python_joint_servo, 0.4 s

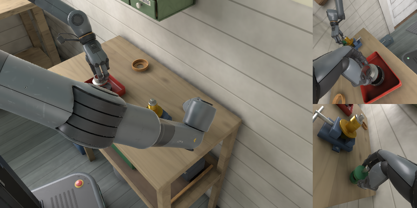R joints 56 51 -103 60 0 26 45, 630 -212 64, 31 0 -95, 20 98 7, 41, tips 17 17 124, 26 77 125, 6 72 124, -14 43 56. L joints 22 67 -62 98 -77 33 112, 398 155 85, 0 -2 -100, -24 97 -2, 36, tips 17 -16 124, 26 -70 124, 6 -69 125, -13 -42 57. Torso joints 808. Base. Camera 283 -704 788, 26 63 -73, 91 -42 -4
right.servo_j([0.986, 0.882, -1.797, 1.052, -0.003, 0.453, 0.782])
right.gripper.move(0.041)
right.move_thumb(0.017, 0.017, 0.124)
right.move_index(0.026, 0.077, 0.125)
right.move_middle(0.006, 0.072, 0.124)
right.move_ring(-0.014, 0.043, 0.056)
left.servo_j([0.389, 1.172, -1.078, 1.717, -1.342, 0.578, 1.950])
left.gripper.move(0.036)
left.move_thumb(0.017, -0.016, 0.124)
left.move_index(0.026, -0.070, 0.124)
left.move_middle(0.006, -0.069, 0.125)
left.move_ring(-0.013, -0.042, 0.057)
torso.move(0.808)
base.move(0.000, 0.000, 0.000)

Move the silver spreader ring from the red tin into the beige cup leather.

right.servo_j([0.987, 0.884, -1.798, 1.054, -0.004, 0.452, 0.783])
right.gripper.move(0.025)
right.move_thumb(0.019, 0.036, 0.120)
right.move_index(0.025, 0.064, 0.122)
right.move_middle(0.006, 0.068, 0.123)
left.servo_j([0.421, 1.136, -1.054, 1.616, -1.292, 0.608, 1.935])
left.gripper.move(0.022)
left.move_thumb(0.018, -0.030, 0.122)
left.move_index(0.025, -0.063, 0.123)
left.move_middle(0.006, -0.062, 0.122)
